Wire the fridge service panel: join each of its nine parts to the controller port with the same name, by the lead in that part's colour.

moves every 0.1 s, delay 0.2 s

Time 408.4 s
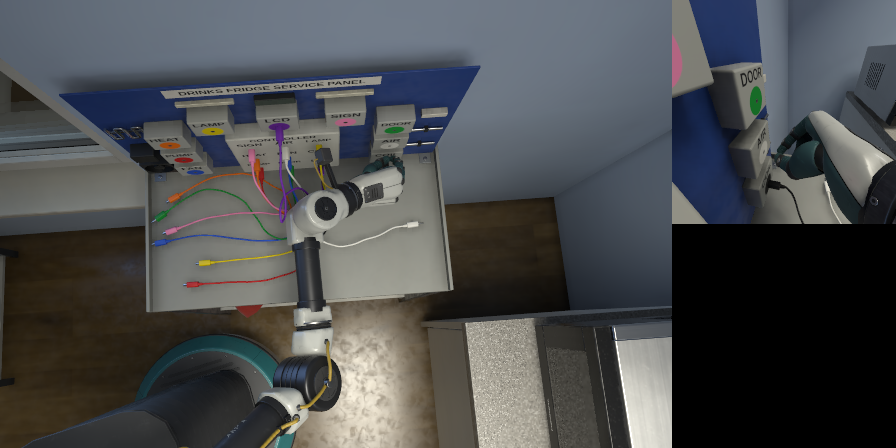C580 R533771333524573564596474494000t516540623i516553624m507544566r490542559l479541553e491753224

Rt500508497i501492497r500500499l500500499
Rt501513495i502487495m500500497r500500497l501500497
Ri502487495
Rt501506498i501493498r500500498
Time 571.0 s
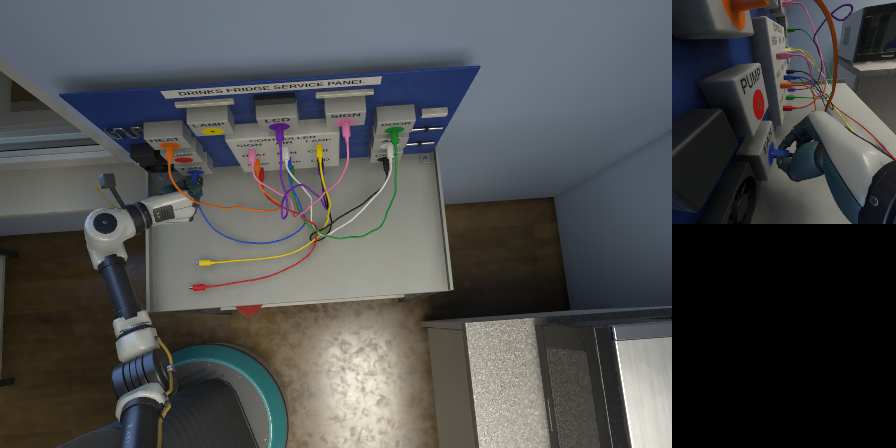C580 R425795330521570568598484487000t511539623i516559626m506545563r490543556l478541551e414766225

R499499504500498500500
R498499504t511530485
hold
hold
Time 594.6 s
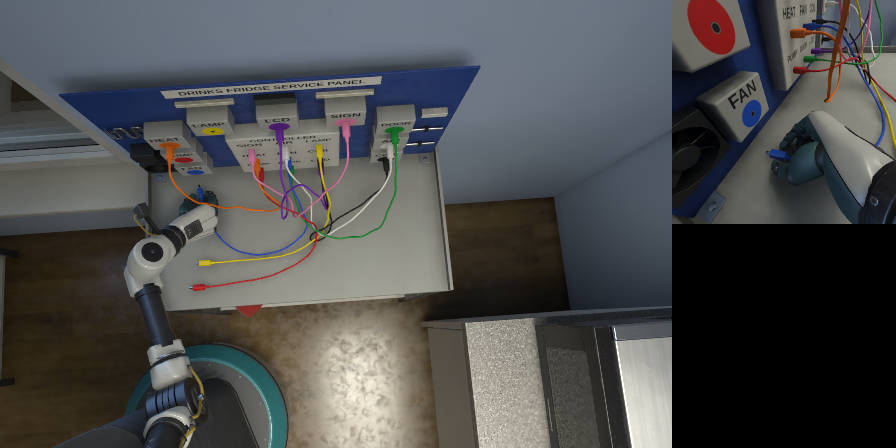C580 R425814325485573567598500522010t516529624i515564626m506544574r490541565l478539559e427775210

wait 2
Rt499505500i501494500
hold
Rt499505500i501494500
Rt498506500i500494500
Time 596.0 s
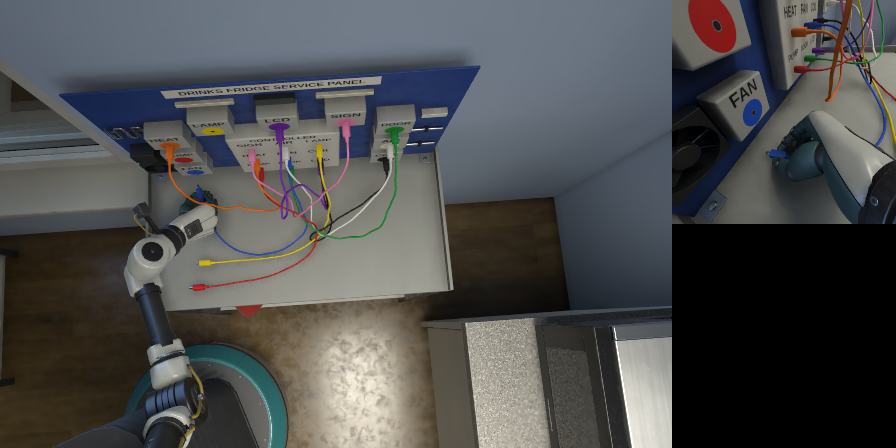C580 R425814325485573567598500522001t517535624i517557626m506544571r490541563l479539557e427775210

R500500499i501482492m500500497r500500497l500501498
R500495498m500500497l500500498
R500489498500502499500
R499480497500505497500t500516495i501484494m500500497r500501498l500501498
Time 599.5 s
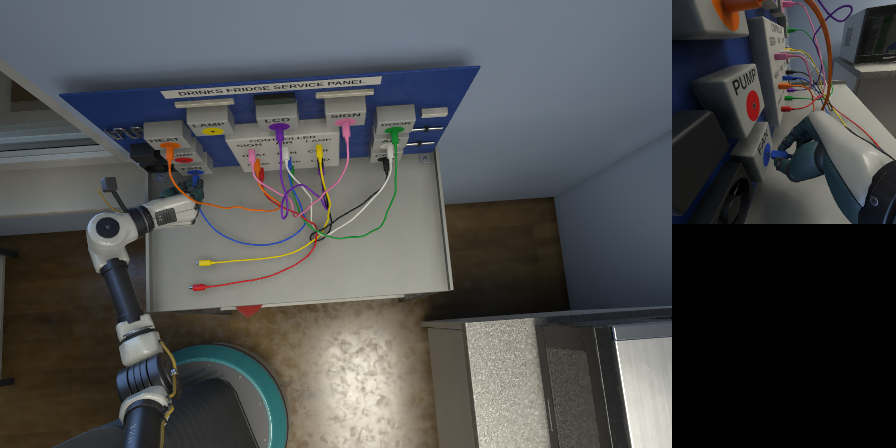C580 R426795328520571568598483489001t514535624i516557626m507545563r490543556l478541551e415768222

R494498508502507500500
R494499510502507500500
R495501510501506500500
R497503509
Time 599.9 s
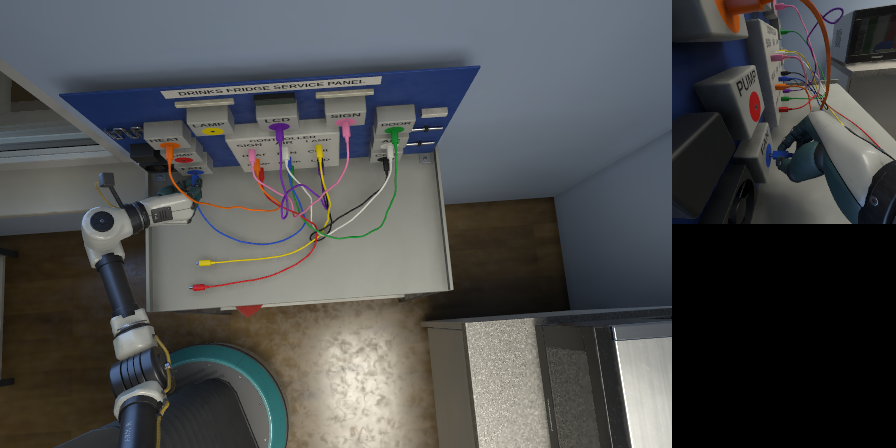C580 R425794329526569567597483481000t511537623i516557626m507545563r490543556l478541551e412765226

R498504507t513530485l500501500
R499505507t511530485
R500504506
R500501505500498501500
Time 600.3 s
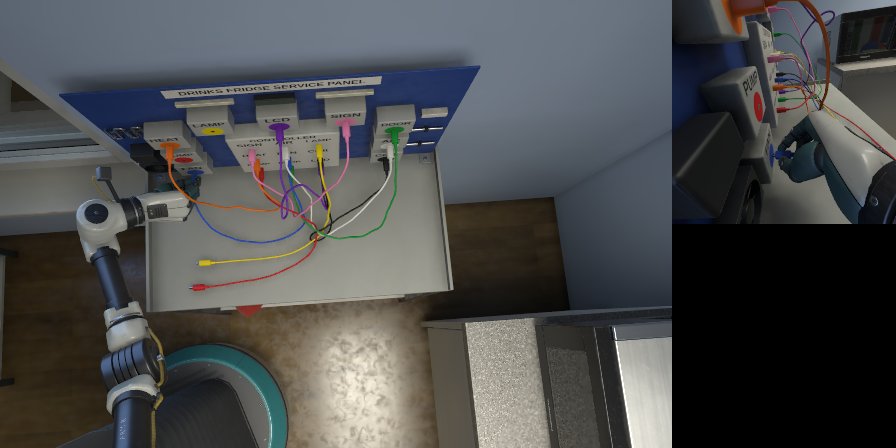C580 R425794330530569566595483475000t508539622i516558626m507545563r490543556l478541551e410762230

R499500504500497501500
hold
hold
hold
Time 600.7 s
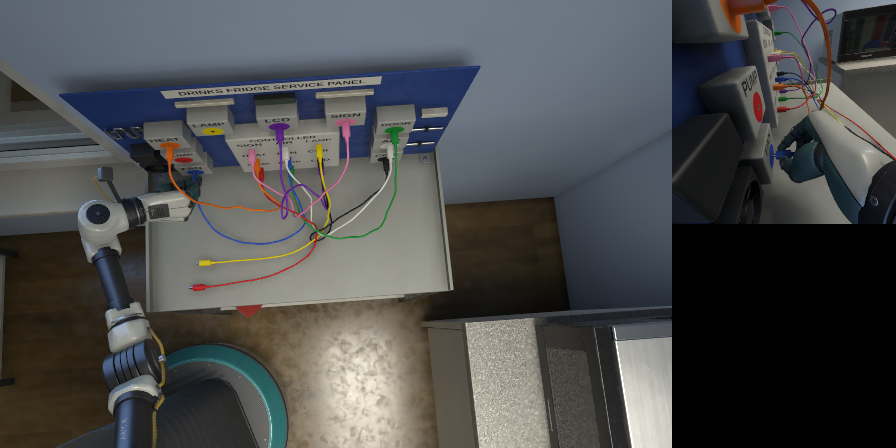C580 R425794330529569567596484476000t506540622i517558626m507545563r490543556l478542551e411762229

R498502504
R498501503t512525490i505470485
R499500501t512521492i505473487
R499500498t512519493i504475489
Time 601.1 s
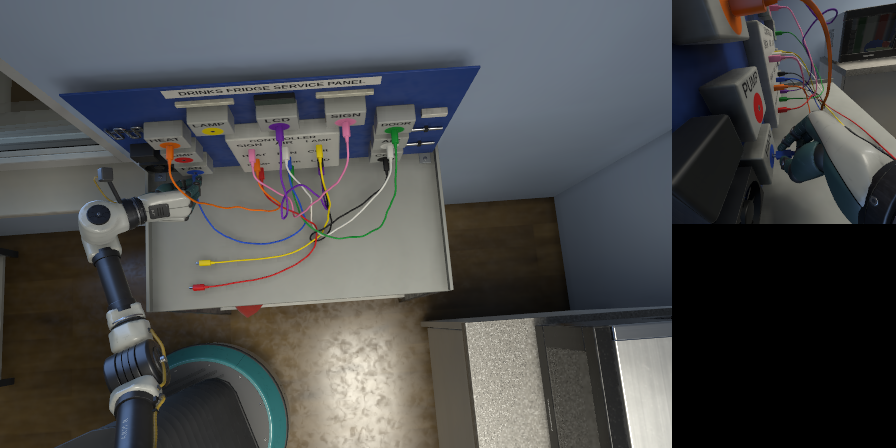C580 R425794330528569567596484476000t506540622i517558626m507545563r490543556l478542551e411763229

R500500495t512518494i504477490
R500500492t511518494i504479491
R500500488t510518494i503481492
R499500486t509515495i502485494
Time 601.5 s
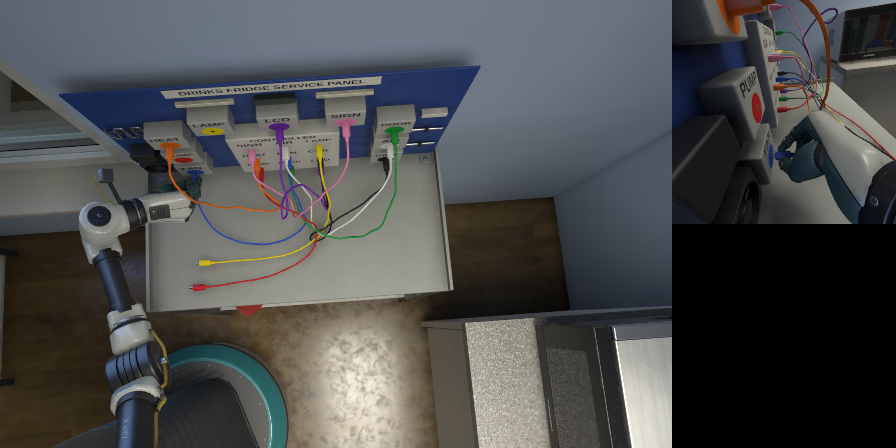C580 R425794329528569567596484477000t507538623i516557625m507545563r490543556l478542551e412764228

R496501486500500501500t509509498i502491497
R492506485500499503500t508507499i501493498
R487511483500498506500i501493498
R485519481499498507500t503505499i501495498
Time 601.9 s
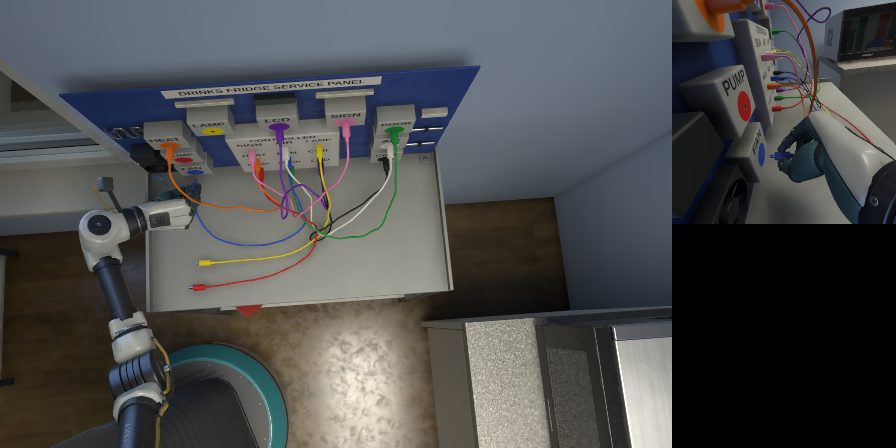C580 R425795325527569567596484477000t510538623i516555625m507545563r490543556l478542551e412767223

R485524481499498508500t502500501i500500501m500499512r500498510l501497509
R487527484499498508500t502501501i500500501
R490527488500498506500t501502501
R494523492500498504500
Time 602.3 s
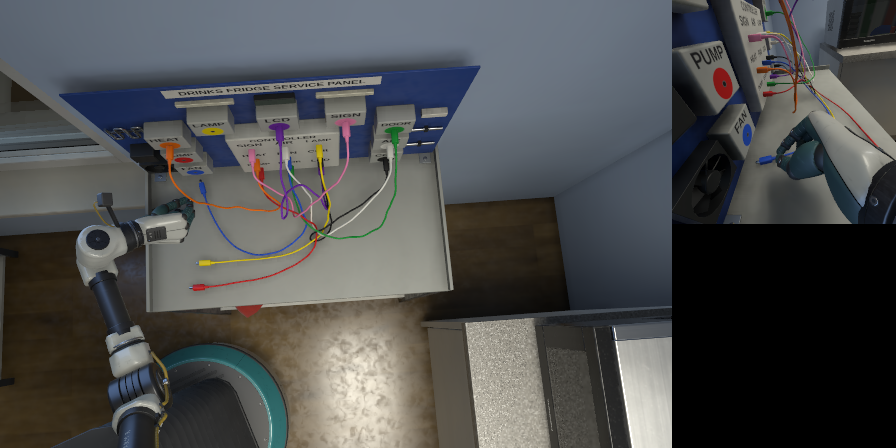C580 R419803318519572567598493480000t514540623i517552624m507544565r490542558l478541552e411770216

R497516495t502506498i501494498m500500499l500500499
R499506498t502504499i501495499m500500497r500500497l501500497
R499500499
Rt501504499m500500497r500500497l501500497
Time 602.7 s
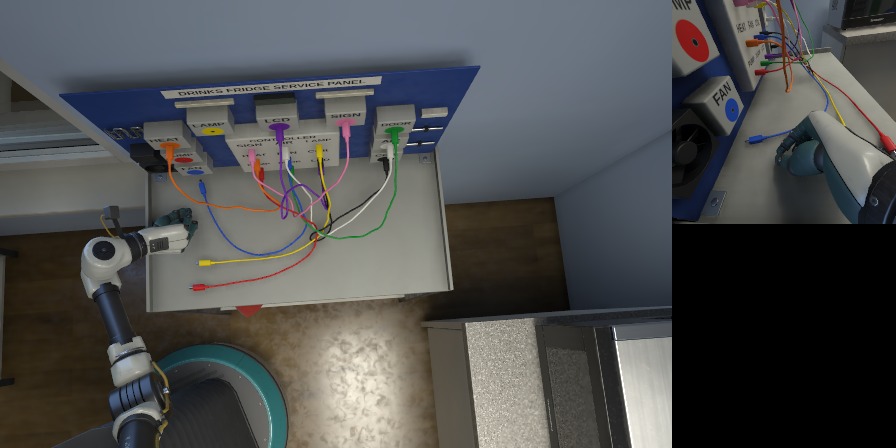C580 R417812315513573567598499482000t514541624i517552625m507544574r490541566l479539560e411771213

Ri500495498m500500497r500500498
R502494501500497500500t501503499i500498499m500500498
R505487505500494500500t501496500i499505500m500500501r500500501l500500501
R509484509500490500500t501490500i498512500m500500504r500500502
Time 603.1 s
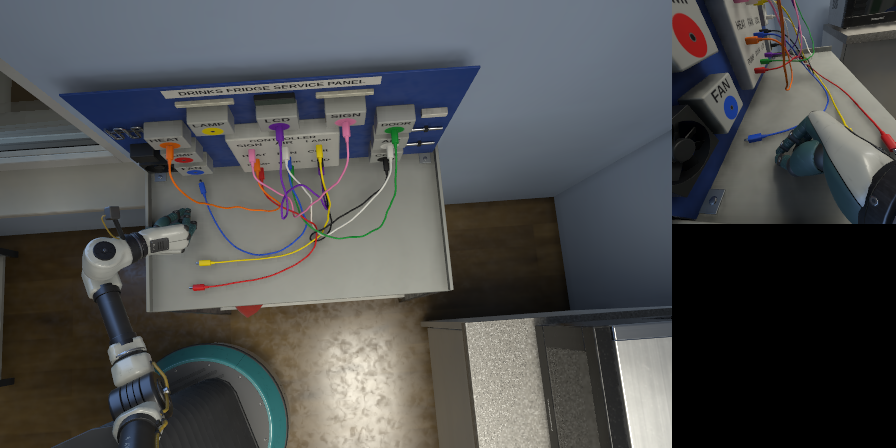C580 R416813315513573567598499482000t514540625i517551626m507544570r490541562l479539556e411771213

R512485513500486500500t501489500i498512500m500500505r500499503l500500502
R515489516500483500500i499509500m500500502r500500502l500500502
R516494518501481501500m500500501r500500502
R515503519501484501500l500500502
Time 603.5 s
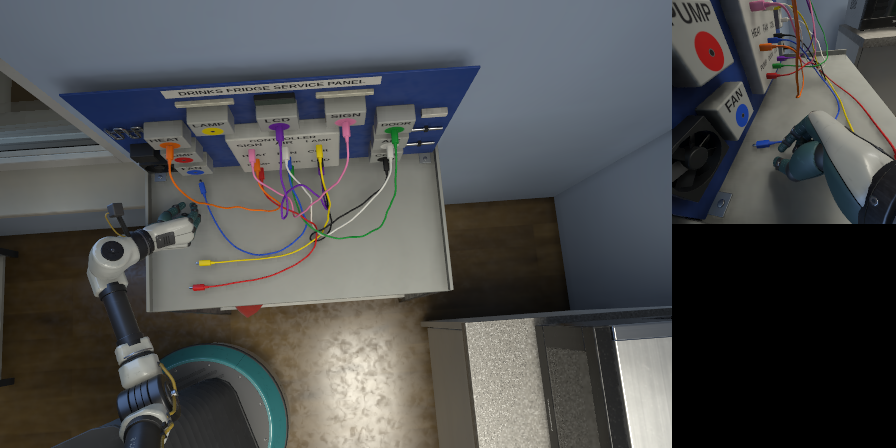C580 R419809318506573568600499492001t515535625i516558625m507544572r490540563l479539557e416773211

R513512518501488500500
R509515513500493500500
R504513507
R500508502500499500500
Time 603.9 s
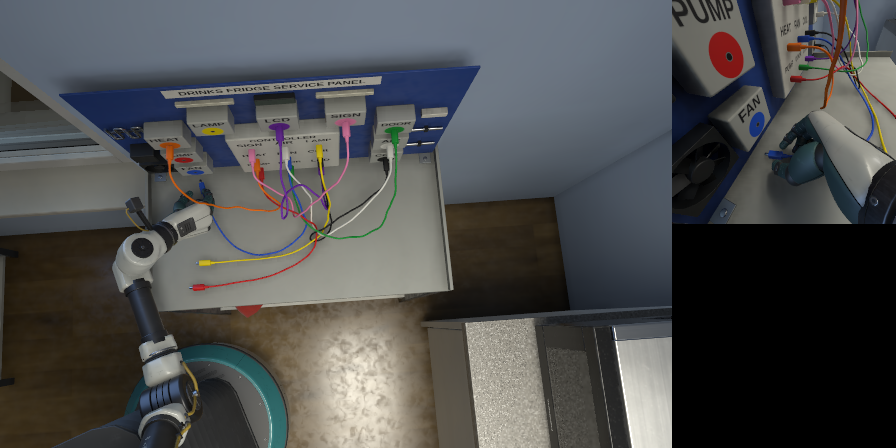C580 R425810326489573567599500517010t515529624i515564625m507544574r490540566l479539559e425774212

R500504500
hold
hold
hold
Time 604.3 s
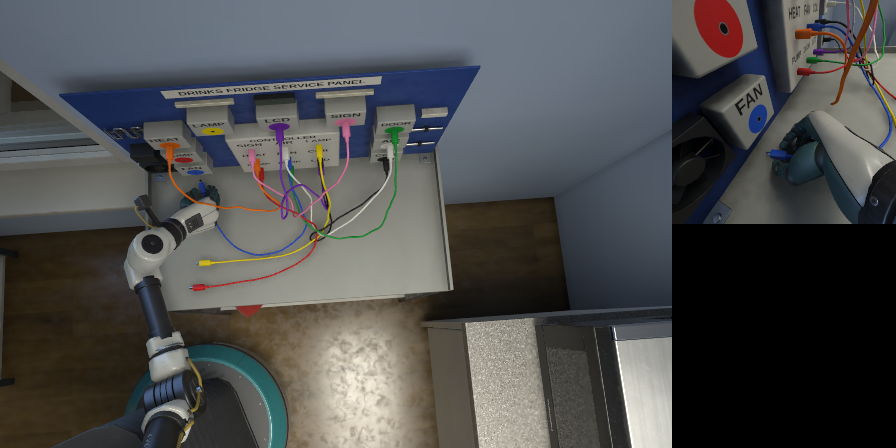C580 R426814328486573567598500520010t515529624i515564625m507544574r490540566l479539560e426774214

hold
R499500499t500503500i500498500
Rt499506500i500495500
R499500499t499506500
R500500499t499505500i501495500
Rt499505500i501495500
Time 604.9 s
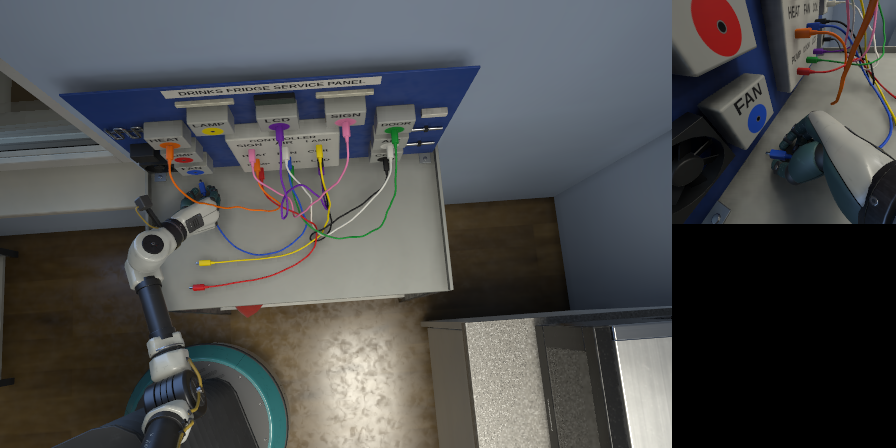C580 R426814328486573567598500520007t516531625i515562625m507544574r490540566l479539560e426774214

R500499499t499502499i500499499
R498495497500502500500t499509497i501492497m500500499r500500499l500500499
R494491493500504500500t500516495i502485495m500500497r500500497l501500497
R486487486500508500500i502486496
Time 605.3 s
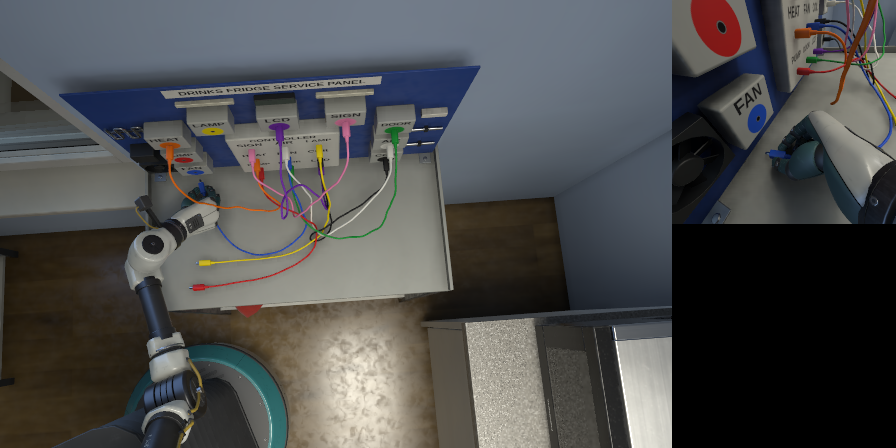C580 R426814328486573567598500520003t516534625i516559626m507544574r490540566l479539560e427774214

R479488479500511499500t500510498i501491498m500500497r500500497
R475495476500513500500m500500497r500500497l501500497
R476502478500513500500t501511496i502489496m500500497
R484506485501509500500t501513495i502487495m500500497r500500497
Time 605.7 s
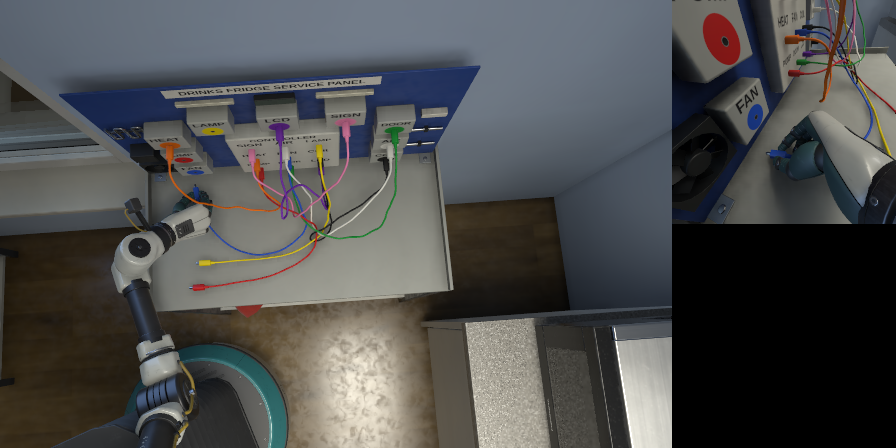C580 R422811324493573568599500510001t515536625i516558626m507544571r490540563l479539557e421774212

R492506492501505500500t501509497i502490497m500500497r500500497l500500498
R498504496500502500500m500500497
R499502498m500500497r500501498l500501498
Ri501491497m500500497
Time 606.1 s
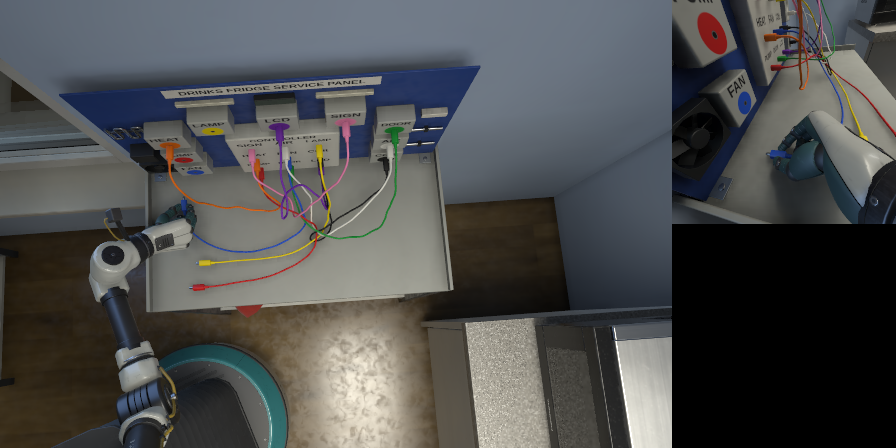C580 R416813318502573569600500498001t515535625i516558626m507544568r490540560l480539554e414773210

hold
Rr499501499l500501499
R499499499
hold
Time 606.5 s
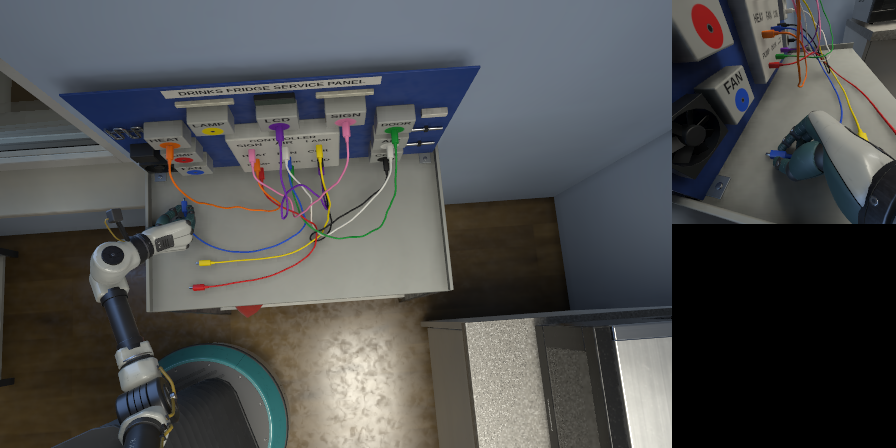C580 R415814317502573568600500496001t515535625i516558626m507544564r491541558l479540552e414773210

Rr500502499l500501500
hold
Rt501505499i501495499r500501500
Rt499500500i500499500r500499500l500499500
Rt500498500i500502500
Rt500496500i499504500r500499500
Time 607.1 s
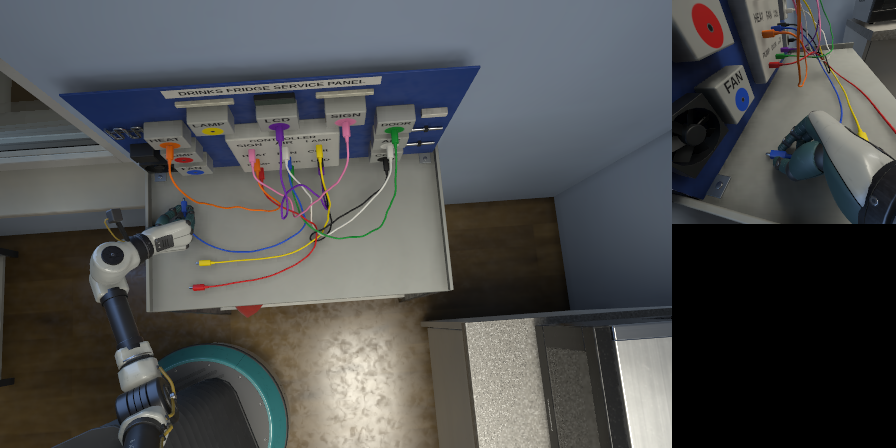C580 R415814317502573568600500496001t515535625i516558626m507544564r490543556l478542552e414773210

Rt500494499i499507499m500500502r500499502l500500502
Rt500494499m500499505r500498503l501499504
Rt500495499i500503499m500499504r500499506l501499503
Rt500498500m500498505r500500504l501498503
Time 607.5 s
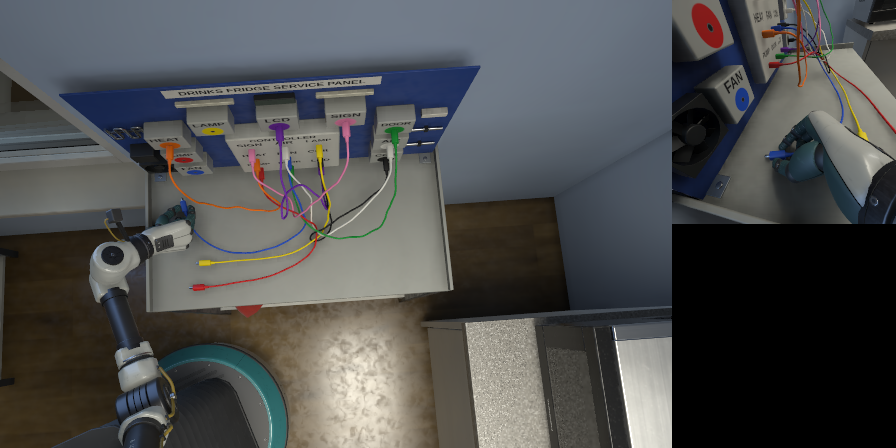C580 R415814317502573568600500496005t515532625i515561626m507544564r490541557l478541552e414773210

Rt500502500i500498500m499500507r500500506l500499505
Rt501509498i501492498m499501504r500500503l500500503
R499496498t501515496i502486496m500501499r500501499l500501499
R500492497t501516495i502485495m500500497r500500497l501501497
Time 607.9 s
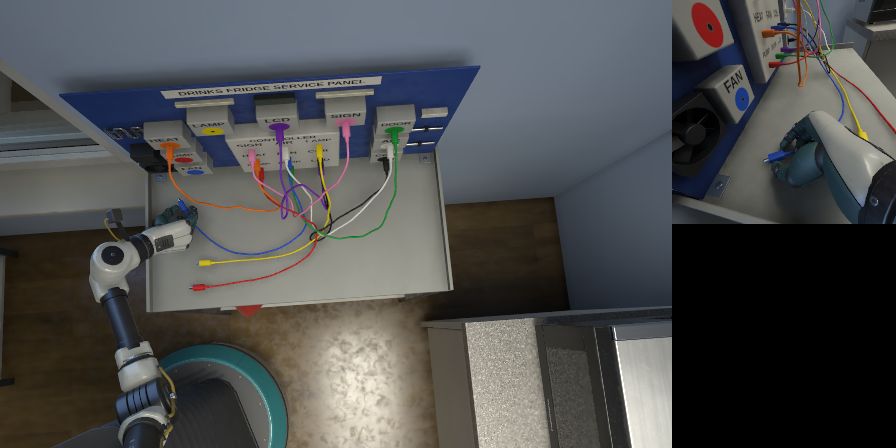C580 R415814317502573568600500496012t515527624i515565625m507542569r490540562l479539556e414773210

R500487496t501512497i502490497m500500497r500500497
R500481494m500500497r500500497l501501498
R500480493500497498500t501508498i501493498m500500497l500500498
R500483494499492494500t499489503i498511503m500500502r500500502l500500502
